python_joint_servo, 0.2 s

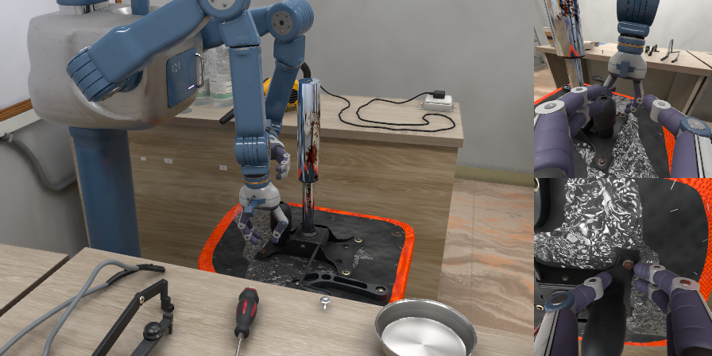R joints 127 -17 120 92 -15 98, 439 -146 691, 6 10 -99, -99 -9 -7, 28, tips 0 -23 146, 12 22 147, -12 22 147. L joints 108 -10 127 118 -94 -106, 399 -23 802, 31 -94 -14, -95 -31 0, 50, tips 0 34 145, 12 -33 147, -12 -33 147. Torso joints 617. Camera 831 -1193 1364, -31 85 -42, 94 34 -2
right.servo_j([2.214, -0.301, 2.096, 1.612, -0.253, 1.704])
right.gripper.move(0.028)
right.move_thumb(0.000, -0.023, 0.146)
right.move_index(0.012, 0.022, 0.147)
right.move_middle(-0.012, 0.022, 0.147)
left.servo_j([1.893, -0.180, 2.217, 2.059, -1.640, -1.854])
left.gripper.move(0.050)
left.move_thumb(0.000, 0.034, 0.145)
left.move_index(0.012, -0.033, 0.147)
left.move_middle(-0.012, -0.033, 0.147)
torso.move(0.617)

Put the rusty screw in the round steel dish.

right.servo_j([2.220, -0.301, 2.099, 1.600, -0.255, 1.716])
right.move_index(0.012, 0.022, 0.146)
left.servo_j([1.901, -0.187, 2.222, 2.064, -1.643, -1.850])
torso.move(0.609)
